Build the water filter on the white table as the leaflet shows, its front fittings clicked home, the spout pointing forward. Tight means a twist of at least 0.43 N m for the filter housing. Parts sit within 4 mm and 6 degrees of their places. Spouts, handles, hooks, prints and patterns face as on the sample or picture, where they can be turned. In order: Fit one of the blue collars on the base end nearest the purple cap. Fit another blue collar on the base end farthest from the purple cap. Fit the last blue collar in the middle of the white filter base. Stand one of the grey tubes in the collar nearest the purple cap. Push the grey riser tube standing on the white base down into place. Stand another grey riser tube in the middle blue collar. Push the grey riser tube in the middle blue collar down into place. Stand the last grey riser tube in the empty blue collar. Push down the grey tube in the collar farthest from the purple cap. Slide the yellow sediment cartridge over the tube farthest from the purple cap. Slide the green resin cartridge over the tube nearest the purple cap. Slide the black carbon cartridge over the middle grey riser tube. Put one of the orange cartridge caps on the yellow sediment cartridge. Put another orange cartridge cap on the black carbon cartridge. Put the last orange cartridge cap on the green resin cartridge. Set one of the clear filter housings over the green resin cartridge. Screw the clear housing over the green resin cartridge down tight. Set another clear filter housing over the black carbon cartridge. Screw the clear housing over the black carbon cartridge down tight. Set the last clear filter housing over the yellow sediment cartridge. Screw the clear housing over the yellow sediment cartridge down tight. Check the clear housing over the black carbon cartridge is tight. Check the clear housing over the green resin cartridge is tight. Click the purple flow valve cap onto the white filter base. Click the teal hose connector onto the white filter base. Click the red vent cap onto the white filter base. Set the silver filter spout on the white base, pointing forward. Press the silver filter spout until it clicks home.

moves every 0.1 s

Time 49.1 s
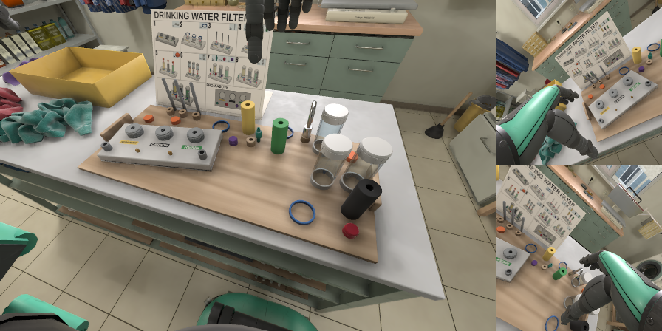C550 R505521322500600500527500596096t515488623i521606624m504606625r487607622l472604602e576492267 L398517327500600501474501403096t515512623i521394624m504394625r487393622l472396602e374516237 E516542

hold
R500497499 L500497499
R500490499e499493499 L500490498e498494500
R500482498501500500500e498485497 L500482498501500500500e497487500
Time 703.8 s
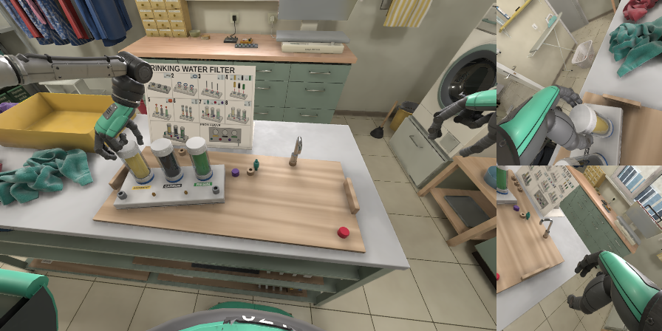C547 R607568326500600500461500592044t515517624i524576625m507576626r490540566l479539560e628533223 L410591352500600501571500570062t515492625i524415625m506415626r491460566l478461559e400522294 E507545

Li500505500m500505500
Lt500496500i500505500m500505500
Lt500496500i500505500m500505500
Lt500496500i500505500m500505500
Li500502500m500502499
Lt501488499i500505500m500505499r499499498l501499498
Lt501479497i499508499m500509498r500500497
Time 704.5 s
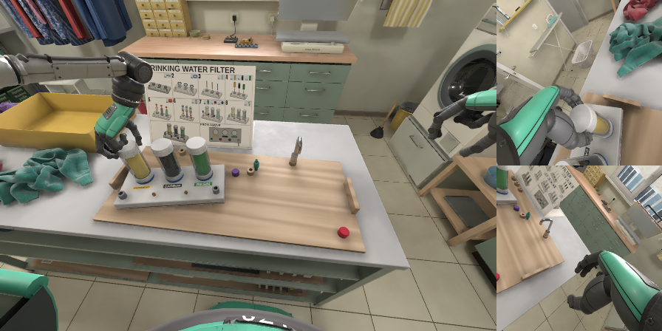C547 R607568326500600500461500592044t515517624i524576625m507576626r490540566l479539560e628533223 L410591352500600501571500570053t515488625i524421626m506420625r490460566l478461559e400522294 E507545

Lt501478496i499510498m500510497l501499497
Lt501477496i499512498m500513497r500500497
L500499499r500500497l500500498
Ll500500498
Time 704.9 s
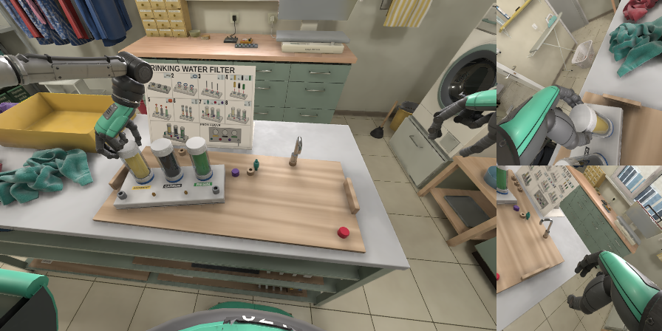C547 R607568326500600500461500592044t515517624i524576625m507576626r490540566l479539560e628533223 L410591351500600501571500570050t515487624i524421625m507421625r490460561l479460556e400522294 E507545

Lr500500497l500500498
hold
Lt501483498i499509499m500509498l500500499
Lt500494500i500503500m500503500r500500501
Lt500501500i500499500m500499500l500500501
L500500500t500501500i500499500m500499500
Lt500501500i500498500m500498500
Lt500502500i500498500m500498500
Lt500505500i500494500m500494500r500500501l500500501
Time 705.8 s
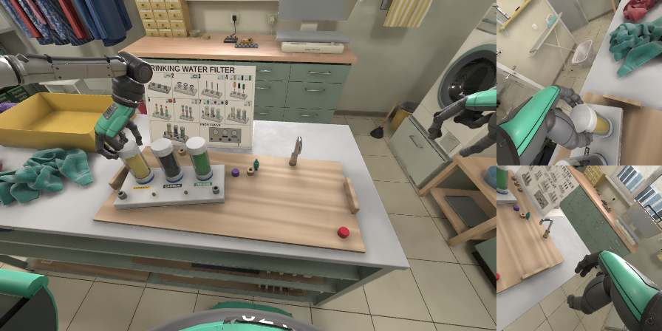C547 R607568326500600500461500592044t515517624i524576625m507576626r490540566l479539560e628533223 L410591352500600501571500570056t516489625i525419625m507419626r490460561l478460555e400522294 E507545

Lr500500502l500500502
Lt500502500i499496500r500499503
Lm500499500r500499503l500500502
Lr500500502l500500502
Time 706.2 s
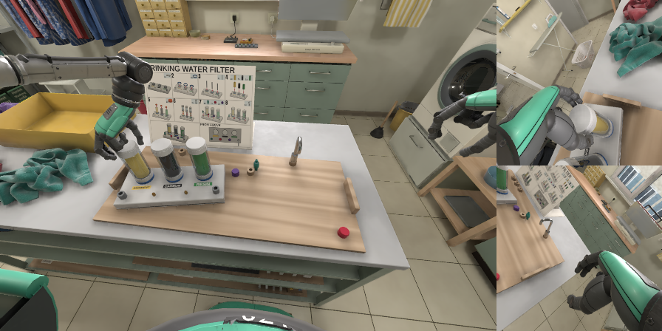C547 R607568326500600500461500592044t515517624i524576625m507576626r490540566l479539560e628533223 L410591352500600501571500570064t515493625i524414625m507413626r491459563l478460557e400522294 E507545

L500499500r499500502
Lt500498500i500503500m500503500r500501502l501501502
Lt500496500i500505500m500505500
Li500505500m500505500r500500501
Lt500496500i500505500m500505500
